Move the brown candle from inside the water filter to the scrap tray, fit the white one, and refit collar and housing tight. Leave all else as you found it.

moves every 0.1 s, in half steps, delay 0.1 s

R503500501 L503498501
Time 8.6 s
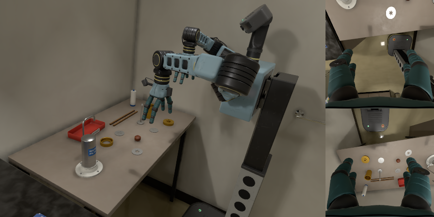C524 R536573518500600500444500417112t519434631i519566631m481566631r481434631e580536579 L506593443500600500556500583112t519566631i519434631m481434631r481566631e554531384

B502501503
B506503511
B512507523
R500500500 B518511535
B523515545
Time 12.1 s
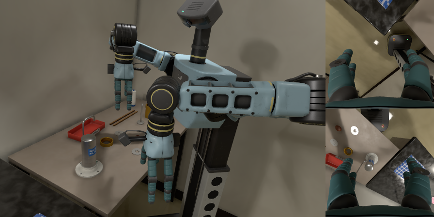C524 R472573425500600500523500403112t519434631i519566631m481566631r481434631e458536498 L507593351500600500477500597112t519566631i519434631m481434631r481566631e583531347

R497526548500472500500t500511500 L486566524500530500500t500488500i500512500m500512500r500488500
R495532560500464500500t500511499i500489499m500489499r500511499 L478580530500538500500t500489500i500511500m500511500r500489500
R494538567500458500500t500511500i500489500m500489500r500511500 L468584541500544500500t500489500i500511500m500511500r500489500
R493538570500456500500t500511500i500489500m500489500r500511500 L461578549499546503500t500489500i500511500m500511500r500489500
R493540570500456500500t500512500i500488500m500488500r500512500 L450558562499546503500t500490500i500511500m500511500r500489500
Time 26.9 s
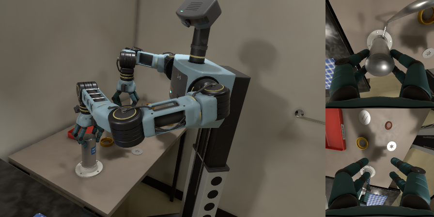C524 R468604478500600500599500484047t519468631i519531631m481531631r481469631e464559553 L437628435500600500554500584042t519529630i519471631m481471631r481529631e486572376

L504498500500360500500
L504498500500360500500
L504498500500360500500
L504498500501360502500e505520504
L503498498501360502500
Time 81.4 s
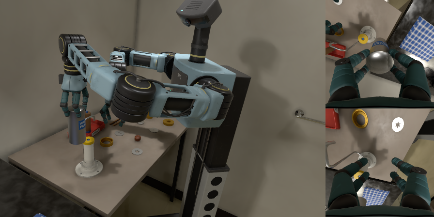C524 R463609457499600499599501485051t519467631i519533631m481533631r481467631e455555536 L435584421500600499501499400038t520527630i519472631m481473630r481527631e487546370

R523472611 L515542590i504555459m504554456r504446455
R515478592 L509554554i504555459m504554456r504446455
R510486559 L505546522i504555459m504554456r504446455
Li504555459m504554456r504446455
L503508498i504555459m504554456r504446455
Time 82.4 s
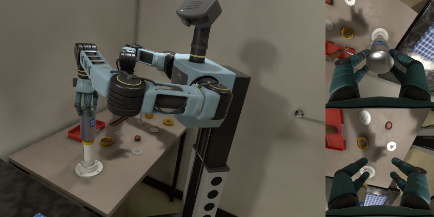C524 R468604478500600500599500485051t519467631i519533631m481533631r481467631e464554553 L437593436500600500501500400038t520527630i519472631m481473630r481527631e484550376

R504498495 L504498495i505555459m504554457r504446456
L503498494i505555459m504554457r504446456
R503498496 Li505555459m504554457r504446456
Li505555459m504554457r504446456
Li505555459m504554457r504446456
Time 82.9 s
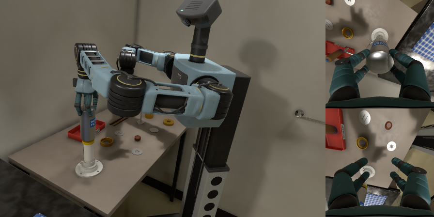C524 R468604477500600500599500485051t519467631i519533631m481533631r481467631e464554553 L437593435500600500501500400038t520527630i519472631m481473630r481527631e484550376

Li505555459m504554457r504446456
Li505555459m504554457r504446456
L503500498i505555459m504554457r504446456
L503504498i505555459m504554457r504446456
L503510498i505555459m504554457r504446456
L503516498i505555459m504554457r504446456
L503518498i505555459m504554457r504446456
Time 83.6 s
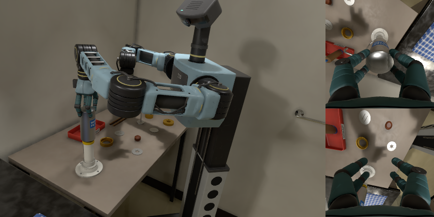C524 R468604477500600500599500485051t519467631i519533631m481533631r481467631e463554553 L437595435500600500501500400038t520527630i519472631m481473630r481527631e484550376

L503518498i505555459m504554457r504446456
L503516498i505555459m504554457r504446456
Li505555459m504554457r504446456
Li505555459m504554457r504446456
Li505555459m504554457r504446456
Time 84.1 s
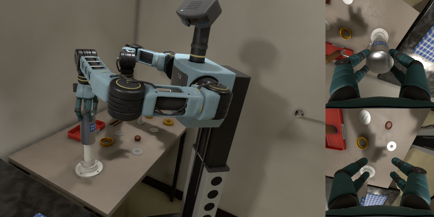C524 R468604477500600500599500485051t519467631i519533631m481533631r481467631e464554553 L437598435500600500501500400038t520527630i519472631m481473630r481527631e484552375

Li505555459m504554457r504446456
Li505555459m504554457r504446456
Li505555459m504554457r504446456
L504516500i505555459m504554457r504446456
L504538500i505555459m504554457r504446456
L504566500i505555459m504554457r504446456
L502584499i505555459m504554457r504446456
L503588501i505555459m504554457r504446456
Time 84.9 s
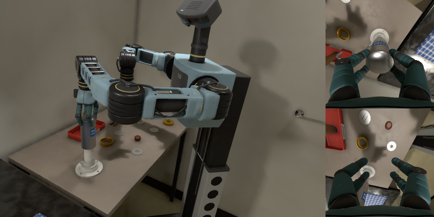C524 R468604477500600500599500485051t519467631i519533631m481533631r481467631e464554553 L437606435500600500501500400038t520527630i519472631m481473630r481527631e484555375

L504586500i505555459m504554457r504446456
L504568500i505555459m504554457r504446456
L504548500i505555459m504554457r504446456
L503532498i505555459m504554457r504446456
L504524500i505555459m504554457r504446456
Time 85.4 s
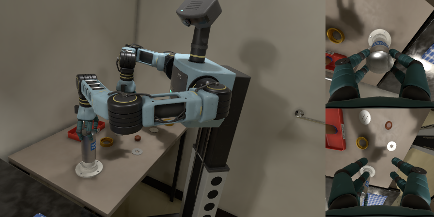C524 R468604477500600500599500485051t519467631i519533631m481533631r481467631e463554553 L437621436500600500501500400038t520527630i519472631m481473630r481527631e485562375

L503518498i505555459m504554457r504446456
L502514499i505555459m504554457r504446456
L502508499i505555459m504554457r504446456
Li505555459m504554457r504446456
Li505555459m504554457r504446456
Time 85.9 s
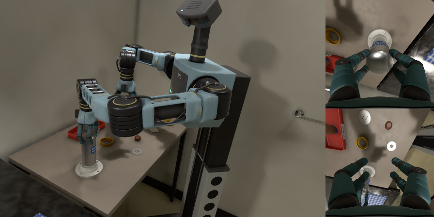C524 R468604477500600500599500485051t519467631i519533631m481533631r481467631e463554553 L437625436500600500501500400038t520527630i519472631m481473630r481527631e485564375

Li505555459m504554457r504446456
Li505555459m504554457r504446456
Li505555459m504554457r504446456
L503500498500502500500i505555459m504554457r504446456
L503500498500508500500i505555459m504554457r504446456
L502500499500528500500i505555459m504554457r504446456
L503500501500568500500i505555459m504554457r504446456
L503502501500606500500i505555459m504554457r504446456
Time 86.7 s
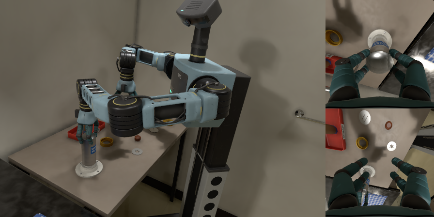C524 R468604477500600500599500485051t519467631i519533631m481533631r481467631e463554553 L437625435500600500495500400038t520527630i519472631m481473630r481527631e485564375

L503502501500630500500i505555459m504554457r504446456
L504502500500638500500i506555459m504554457r504446456
L504502500498640501500i506555459m504554457r504446456
L504502500500640500500i506555459m504554457r504446456
L504502500500638500500i506555459m504554457r504446456
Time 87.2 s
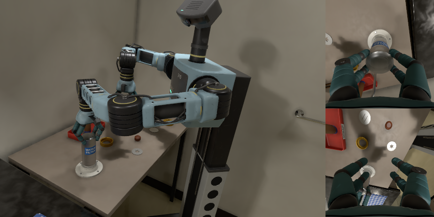C524 R468604477500600500599500485051t519467631i519533631m481533631r481467631e463554553 L437625436500600500420500440038t520527630i519472631m481473630r481527631e485563375

L504502500500638500500i506555459m504554457r504446456
L504502500500640500500i506555459m504554457r504446456
L504502500500640500500i506555459m504554457r504446456
L504502500500640500500i506555459m504554457r504446456
L504502500500640500500i506555459m504554457r504446456
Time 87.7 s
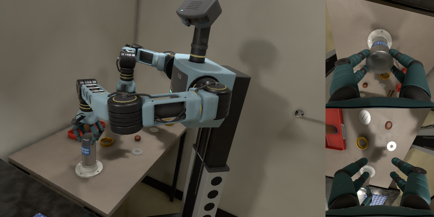C524 R468604477500600500599500485051t519467631i519533631m481533631r481467631e463554553 L437626436500600500407500537038t520527630i519472631m481473630r481527631e484563375

L503502498500640500500i506555459m504554457r504446456
L503502498500640500500i506555459m504554457r504446456
L503502498500638500500i506555459m504554457r504446456
L503502498500638500500i506555459m504554457r504446456
L503502498500638500500i506555459m504554457r504446456
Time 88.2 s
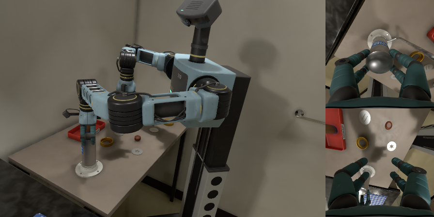C524 R468604477500600500599500485051t519467631i519533631m481533631r481467631e464554553 L437626436500600500483500599038t520527630i519472631m481473630r481527631e484562376

L503500498500640500500i506555459m504554457r504446456
L503502498500640500500i506555459m504554457r504446456
L503502498500640500500i506555459m504554457r504446456
L503502498500640500500i506555459m504554457r504446456
L503500498500640500500i506555459m504554457r504446456
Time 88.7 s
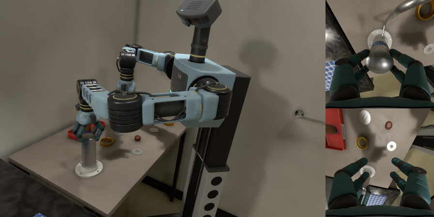C524 R468604477500600500599500485051t519467631i519533631m481533631r481467631e463554553 L438626436500600499582500557038t520527630i519472631m481473630r481527631e484561375

L503502498500640500500i506555459m504554457r504446456
L503502498500640500500i506555459m504554457r504446456
L502502499500638500500i506555459m504554457r504446456
L502500499500622500500i506555459m504554457r504446456
L502500499500580500500i506555459m504554457r504446456
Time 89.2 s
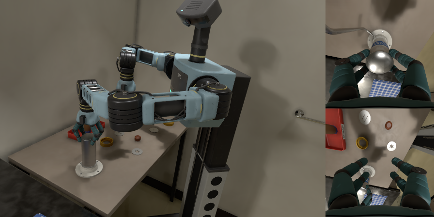C524 R468604477500600500599500485051t519467631i519533631m481533631r481467631e463554553 L437626435500600500592500460038t520527630i519472631m481473630r481527631e484561375

Li506555459m504554457r504446456
Li506555459m504554457r504446456
L503500498500502500500i506555459m504554457r504446456
Li506555459m504554457r504446456
L503502498t498467486i505551466m504550465r504449464
Lt499486496i503525492m503525491r503475491
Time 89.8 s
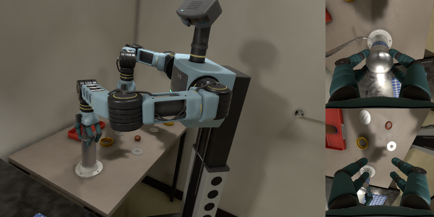C524 R468604477500600500599500485051t519467631i519533631m481533631r481467631e463554553 L437626435500600500579500438038t520527630i519472631m481473630r481527631e484561375

L504502500500498500500t500501500i500499500m500499500r500501500
L504502500500496500500t500503500i500497500m500497500r500503500
Lt500504500i500496500m500496500r500504500
L502502499500492500500t500504500i500497500m500497500r500503500
L502500499500482500500r500503500
L502498499500450500500r500502500
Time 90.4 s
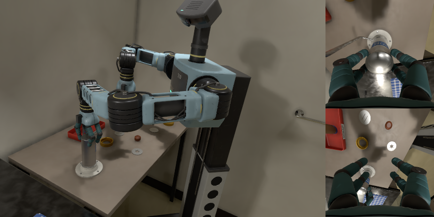C524 R468604477500600500599500485051t519467631i519533631m481533631r481467631e463554553 L438626435500600500580500440047t520531630i519468631m481468630r481531631e484561375

L504498500500412500500t499501500i500499500r500502500
L503500498500382500500t499502501m500499500
L503500498500370500500t499502501i500499500
L502500499501366502500m500499501
L502500499501366502500
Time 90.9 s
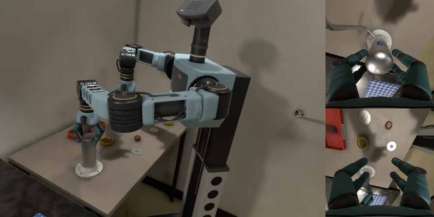C524 R468604477500600500599500485051t519467631i519533631m481533631r481467631e463554553 L438627435501600500600499497051t519534631i519466631m481467630r481534631e484562376

L502500499501364502500t499500500
L503500498500364500500e500498500
Re500496500 L503500498500364500500
L503500501500366500500
L503500501500366500500
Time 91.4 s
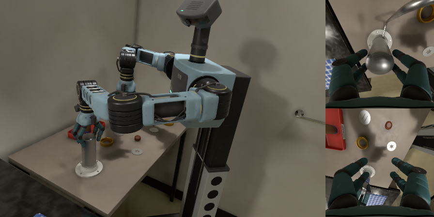C524 R468604477500600500599500485051t519467631i519533631m481533631r481467631e463554553 L438627435500600500557500582052t518534631i519466631m481466631r481534631e484562375

L503500501500366500500
L503500498500366500500
L503500498500366500500
L503500498500366500500
L502500499500366500500
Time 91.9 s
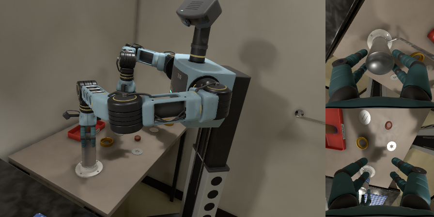C524 R468604477500600500599500485051t519467631i519533631m481533631r481467631e464554553 L438627435500600500463500593052t518534631i519466631m481466631r481534631e484563375

L502500499500364500500
L502500499500364500500
L503500501500364500500
L502500499500366500500
L503500498500366500500
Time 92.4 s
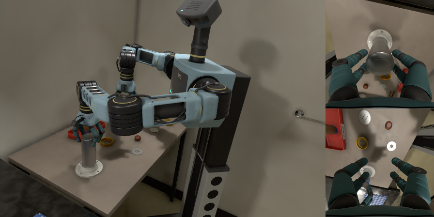C524 R468604477500600500599500485051t519467631i519533631m481533631r481467631e464554553 L438627436500600500402500519052t518534631i519466631m481466631r481534631e485564375

L503502498500366500500
L503502498500366500500
L503500501500366500500
L503500501500366500500
L503500501500364500500
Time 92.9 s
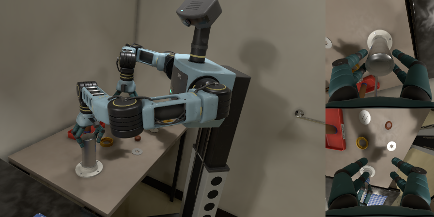C524 R468604477500600500599500485051t519467631i519533631m481533631r481467631e464554553 L438628435500600500430500429052t518534631i519466631m481466631r481534631e485565375

L502500499500364500500
L502500499500368500500e502502499
L503500498500402500500
L503500498500444500500
hold
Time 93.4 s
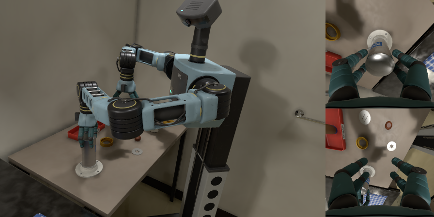C524 R468604477500600500599500485051t519467631i519533631m481533631r481467631e464554553 L438628436500600500517500401052t518534631i519466631m481466631r481534631e485566375

hold
hold
L502498499501502502500t500497500i500503500m500504499r500497500
L502498499501504502500t500495500i500505500m500505499r500495500
L502498499500510500500m500505500
L502500499500524500500t500490498i500516497m500516497r500484497
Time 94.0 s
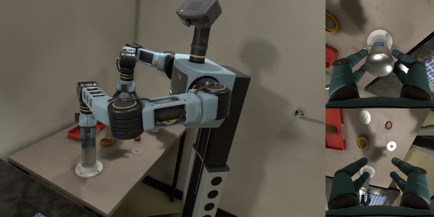C524 R468604477500600500599500485051t519467631i519533631m481533631r481467631e464554553 L438628435500600500525500403047t518531631i519469631m481468631r481531631e485566375

L503500498500560500500t500477493i500536487m500536487r500465487
L503500498500598500500t500467486i500548474m500549473r500452474
L503500498500624500500t500473490i500541480m500542480r500459480
L503498498500636500500t500480494i500533487m500533486r500467487
L503498498498638501500t499486497i500524492m500525492r500476492
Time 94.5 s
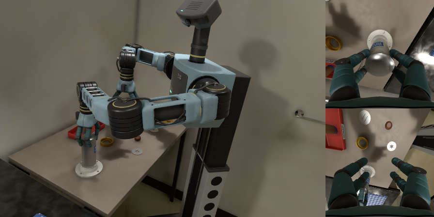C524 R467604477500600500599500485051t519467631i519533631m481533631r481467631e464554553 L437628436500600500478500403039t519527630i519472631m481472631r481528630e485566375

L503498498498640501500t499490498i500519495m500520494r500481495
L503498498498640501500t499493499i500515496m500516496r500485496
L502500499500640500500t499493499i500513497m500514497r500486497
L502500499500640500500t499494499i500512497m500512497r500487497
L502500499500640500500i500511497
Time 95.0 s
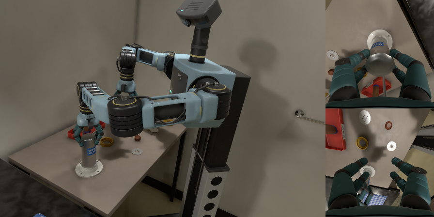C524 R468604477500600500599500485051t519467631i519533631m481533631r481467631e464554553 L437628436500600500402500478041t519529630i519471631m481471631r481529631e485564375

L502500499498640501500
L502500499498638501500t499493499i500513497m500514497r500486497
L502500499501638502500t499492498i501514496m501515496r501485496
L502500499500640500500
L502500499500640500500
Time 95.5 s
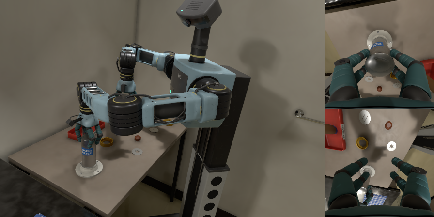C524 R468604477500600500599500485051t519467631i519533631m481533631r481467631e464554553 L437628436500600500424500564042t519529630i519471631m481471631r481529631e484564376

L502500499500640500500t500491498i501515496m501516496r501484496
L503500501500640500500t500490498i501517496m501518495r501482495
L503500501500640500500t500489498i501518496m501519495r501481495
L503500501501640502500m501519495r501481495
L503498501501638502500t499490498i501517496m501518495r501482495
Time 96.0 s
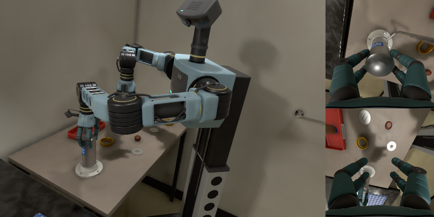C524 R468604477500600500599500485051t519467631i519533631m481533631r481467631e464554553 L437629436500600500516500599041t519529630i519471630m481471631r481529631e484563376

L503500501500638500500
L503500501500640500500t499491499i501516496m501517496r501483496
L504500500500640500500
L504500500500640500500t499492498i501515496m501516496r501484496
L503500498500640500500t499492498i501514496m501516496r501485496
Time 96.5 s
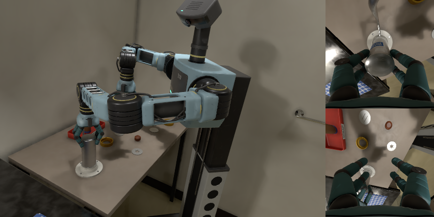C524 R468604477500600500599500485051t519467631i519533631m481533631r481467631e464554553 L437629436500600500593500538041t519529631i519471631m481471631r481529631e484562376

L503500498500632500500t499493498i501513497m501514496r501487497
L503498498500594500500i501514497m501515497r501486497
L503498498500550500500t500491498i501515496m501517495r501484496
Li501517496m501518495r501483496
Li501517496m501518495r501483496
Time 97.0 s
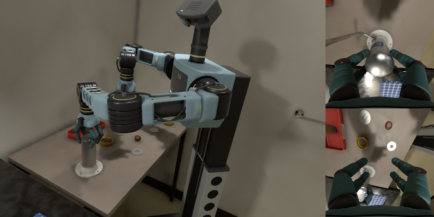C524 R468604477500600500599500485051t519467631i519533631m481533631r481467631e464554553 L437629436500600500591500459042t519529630i519471631m481471631r481529631e484562376

Li501517496m501518496r501483496
hold
Lt500495499i501508498m501509498r501491498
L503498498500498500500t499500500i500499500m500500499r500500499
L503498498500494500500t500502500i500498500m500498500r500502500
L502498499500486500500t500504500i500496500m500496500r500504500
L502498499501462502500
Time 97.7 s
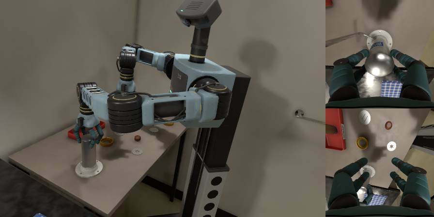C524 R468604477500600500599500485051t519467631i519533631m481533631r481467631e464554553 L438629436500600500592500460046t519531630i519468631m481468631r481531630e484562376

L502500499501426502500
L502500499500394500500
L503500498500376500500t500501500
L503498501500372500500t499501501r500501501
L504498500500370500500i500499501
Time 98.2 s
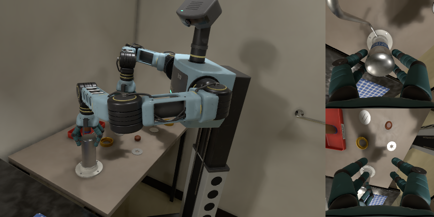C524 R468604477500600500599500485051t519467631i519533631m481533631r481467631e464554553 L437629435500600500598500521050t519533630i519467631m481466631r481533630e484563376

L502498499500370500500
L503500498500370500500t500501500e500498500
L502500499501372502500
L503500498501372502500
L502498499501370502500
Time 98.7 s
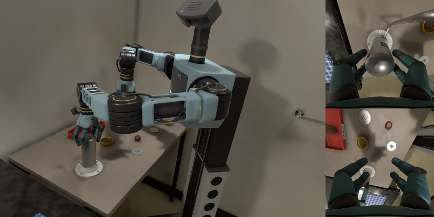C524 R468604477500600500599500485051t519467631i519533631m481533631r481467631e464554553 L437629436500600500531500595053t519535631i519466631m481466631r481534631e484563376

L502498499500370500500
L502498499500394500500
L504498500500434500500
hold
hold
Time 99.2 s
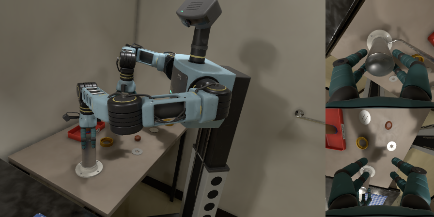C524 R468604477500600500599500485051t519467631i519533631m481533631r481467631e464554553 L437629436500600500465500594053t519535631i519466631m481466631r481534631e484563375

L502500499
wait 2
Lt500495500i500505499m500505500r500495499
L503498498500504500500
L503498498500510500500t500495500i500505500r500495500
L503498498500522500500t500495500i500505500m500499500r500495500
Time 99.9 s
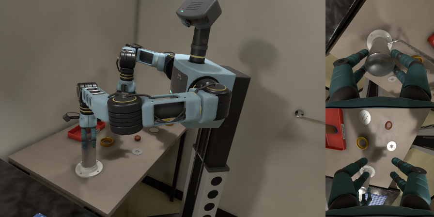C524 R468604477500600500599500485051t519467631i519533631m481533631r481467631e464554553 L437629436500600500466500594046t519531631i519469631m481469631r481531631e484563376

L502500499500552500500t500492499i500513498m500512498r500487498
L502500499500584500500t500475491i500537485m500537485r500463485
L503500498500608500500t500462481i500553466m500554466r500447466
L503498498500618500500t500460478i500556459m500556459r500445459
L503498498500620500500m500555460r500446460
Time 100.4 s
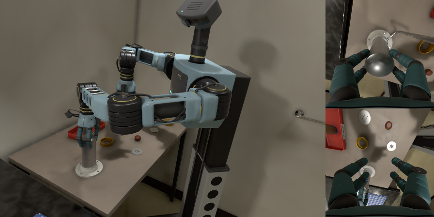C524 R468604477500600500599500485051t519467631i519533631m481533631r481467631e464554553 L437629436500600500516500599038t520527630i519472631m481472630r481527631e484563376

L503498498500620500500t498463480
L503498498501620502500t497464481
L503498498501618502500
L503498498502608499500
L503498498500594500500
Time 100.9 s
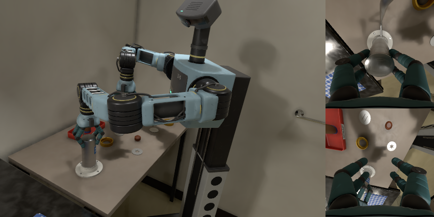C524 R468604477500600500599500485051t519467631i519533631m481533631r481467631e464554553 L437629436500600499586501551037t520526629i519472631m481472630r481527631e484563376

L503498498500576500500
L503498498500564500500
L503498498502550499500
L503498496502538499500
L503498496502524499500
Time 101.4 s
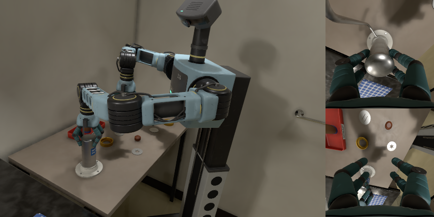C524 R468604477500600500599500485051t519467631i519533631m481533631r481467631e464554553 L437629436500600500600500503037t520526629i519472631m481472630r481527631e484562376

hold
hold
L503498498500506500500
L503500498500500500500
hold
hold
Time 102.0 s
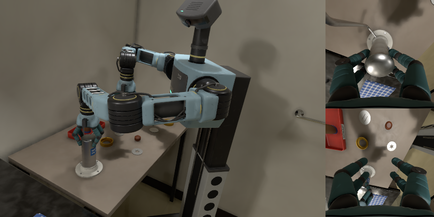C524 R468604477500600500599500485051t519467631i519533631m481533631r481467631e464554553 L437629436500600500600500500037t520526629i519472631m481472630r481528631e484562376

hold
hold
L503498496500516500500
L503498496500526500500
L503498496500526500500i501554459m501554460r501446459
hold
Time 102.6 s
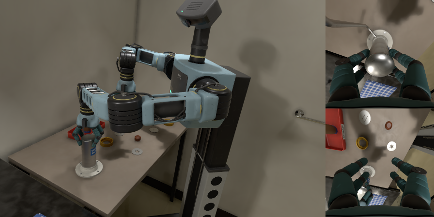C524 R468604477500600500599500485051t519467631i519533631m481533631r481467631e464554553 L437629436500600499600500494038t521526629i519472631m481473630r481528631e484562376

hold
Li501555459m501553460r501446459
Li501555459m501553461r501446460
Li501555459m501553460r501446459
Lt498480493i501534486m501533486r501467486
Lt499500500i500500499m500499500r500500499
Lt500502500i500498500m500498500r500502500
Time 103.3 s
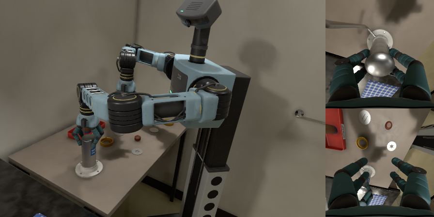C524 R468604477500600500599500485051t519467631i519533631m481533631r481467631e464554553 L437629435500600499600500492039t522527629i519471631m481473630r481528631e484562376

Lt500504500i500497500m500496500r500504500
L503500501t499510500i500491500m500490500r500510500
L503500501502502499500t499519501i500483500m500482500r500518500
L503486501t498515501i500486500r500515500
L503460498t498508501i500492500m500491500r500508500
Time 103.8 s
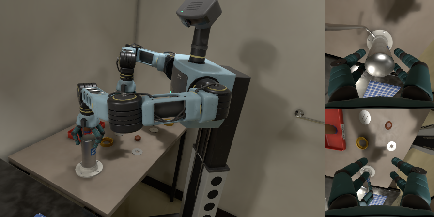C524 R468604477500600500599500485051t519467631i519533631m481533631r481467631e464554553 L437629436500600500599500488067t521542630i519458631m481459631r481541631e484562376

L503434498500502500500i500498500
L503414498
L502410499
L502414499
L502434499500500500500
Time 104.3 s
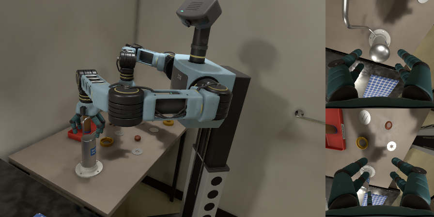C524 R468604477500600500599500485051t519467631i519533631m481533631r481467631e464554553 L438615435500600500599500487076t519546631i519454631m481454631r481546631e484557375

L502460499
hold
hold
hold
hold
